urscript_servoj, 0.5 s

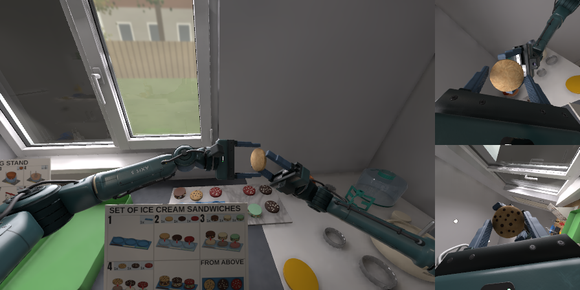R joints 33 59 -48 102 20 48 -61, 479 -168 371, 32 81 49, 50 29 -81, 69. L joints 75 23 -78 93 -48 22 -111, 476 -146 377, 7 -99 -11, -56 5 -82, 77. Torso joints 465. Base. Head -4 28. Camera 120 -6 621, 88 -6 -47, -7 -100 0
servoj([0.5748, 1.0312, -0.8434, 1.7814, 0.3576, 0.8313, -1.0635]) # right
rq_move(96) # right
servoj([1.3177, 0.3985, -1.3690, 1.6300, -0.8406, 0.3795, -1.9339]) # left
rq_move(76) # left
set_torso([0.465])
set_base([0.000, 0.000, 0.0000])
set_head([-0.0673, 0.4872])

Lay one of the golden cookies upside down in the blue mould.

rq_move(103) # right
servoj([1.3187, 0.3968, -1.3705, 1.6295, -0.8411, 0.3784, -1.9330]) # left
rq_move(97) # left
set_base([0.000, 0.000, 0.0001])
